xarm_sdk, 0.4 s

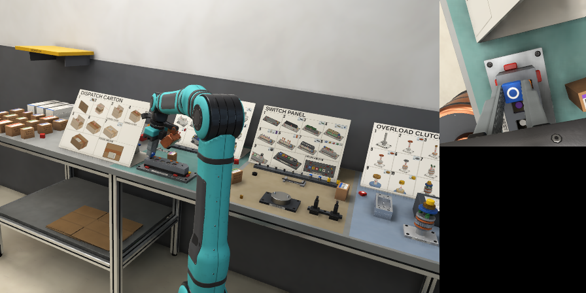R 397 492 80, -1 21 -98, 100 7 0, 23. Base. Camera -716 -399 601, 85 43 -32, 48 -87 9
arm.set_servo_cartesian([397.4, 492.0, 80.3, 179.7, -12.1, 94.2])
arm.set_gripper_position(176)
base.move(0.0, 0.0, 0.0)

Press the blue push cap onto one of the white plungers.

arm.set_servo_cartesian([398.1, 491.3, 75.9, 179.9, -12.2, 94.3])
arm.set_gripper_position(0)
